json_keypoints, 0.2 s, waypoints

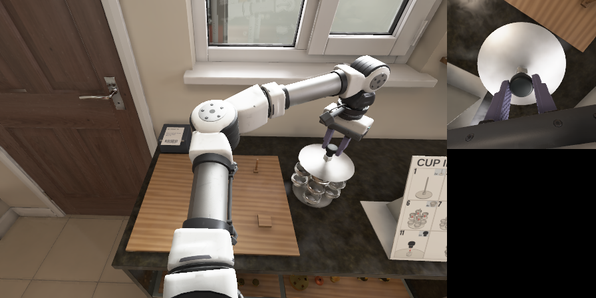R 613 -453 214, 0 -1 -100, 90 44 0, 32. Base. Head -15 43. Camera 250 -21 640, 71 -19 -68, -26 -97 0
{"arm": {"points": [613.0, -452.1, 334.1, 589.8, -464.4, 214.1, 636.8, -441.4, 214.1]}, "base": [0.0, 0.0, 0.000], "head": [-0.263, 0.749]}

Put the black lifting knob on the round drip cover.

{"arm": {"points": [611.7, -452.7, 333.2, 583.5, -463.6, 212.9, 643.1, -442.3, 213.6]}, "base": [-0.1, -0.1, 0.000]}
